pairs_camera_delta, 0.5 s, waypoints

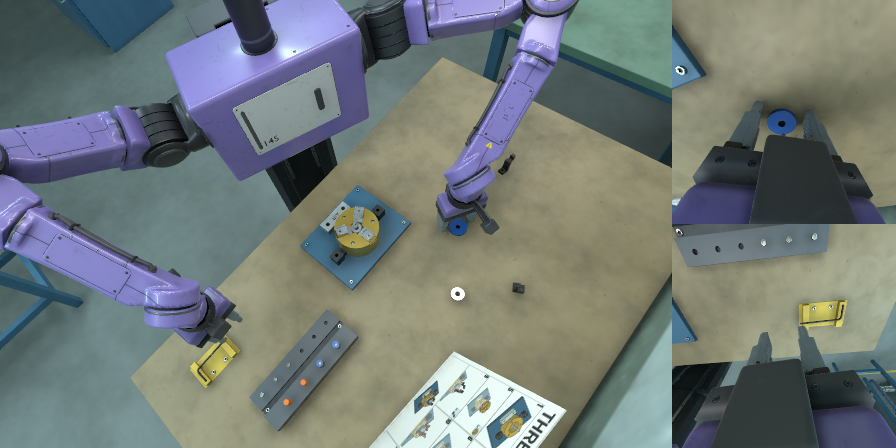R -221 207 796, 15 41 90, -60 76 -25, 40. L 286 -9 940, 15 41 90, 94 -34 -1, 60. Base. Camera 898, -15 -41 -90

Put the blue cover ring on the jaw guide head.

R: position x=+0 y=+0 z=+0 | L: position x=+0 y=+0 z=+0 grip=-22 | base forward=+0 left=+0 turn_left=+0.0
